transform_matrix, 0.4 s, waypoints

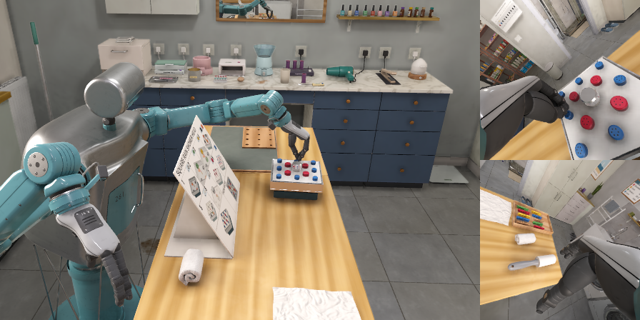R 465 -553 1073, 0 0 -100, 87 -50 0, 96, tips 15 -12 123, 21 106 124, 4 106 125. L 686 334 932, 0 0 -100, -96 -26 0, 0, tips 16 -49 122, 23 -55 126, 6 -47 123. Base. Camera 836 -1047 1588, -23 87 -44, 97 26 1
right matrix: 0.501 0.865 0.000 0.465 0.865 -0.501 -0.001 -0.553 -0.001 0.001 -1.000 1.073; gripper: 0.096; thumb: 0.015 -0.012 0.123; index: 0.021 0.106 0.124; middle: 0.004 0.106 0.125
left matrix: 0.263 -0.965 -0.005 0.686 -0.965 -0.263 0.002 0.334 -0.003 0.004 -1.000 0.932; gripper: 0.000; thumb: 0.016 -0.049 0.122; index: 0.023 -0.055 0.126; middle: 0.006 -0.047 0.123
base: 0.000 0.000 0.000

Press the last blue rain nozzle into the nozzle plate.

right matrix: 0.501 0.865 0.000 0.465 0.865 -0.501 -0.001 -0.553 -0.001 0.000 -1.000 1.072
left matrix: 0.262 -0.965 -0.005 0.686 -0.965 -0.262 0.002 0.334 -0.003 0.004 -1.000 0.952; gripper: 0.040; thumb: 0.015 -0.015 0.124; index: 0.024 -0.075 0.126; middle: 0.006 -0.076 0.126
